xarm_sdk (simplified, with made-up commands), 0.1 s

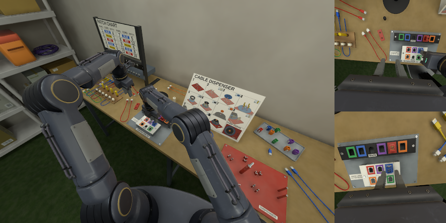R 513 210 87, 8 -3 -100, -40 -92 0, 24. L 564 373 228, 14 1 -99, -40 -91 -6, 29. Base. Camera 52 20 691, 66 15 -73, 22 -97 0
right.set_servo_cartesian([513.2, 209.8, 86.9, -179.9, -4.8, -23.4])
right.set_gripper_position(187)
left.set_servo_cartesian([564.3, 373.1, 227.7, -176.4, -7.2, -24.3])
left.set_gripper_position(226)
base.move(0.0, 0.0, 0.0)

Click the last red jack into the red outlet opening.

right.set_servo_cartesian([499.2, 192.3, 124.7, -179.6, -4.5, -29.9])
right.set_gripper_position(218)
left.set_servo_cartesian([540.3, 362.4, 227.3, -176.6, -7.1, -24.3])
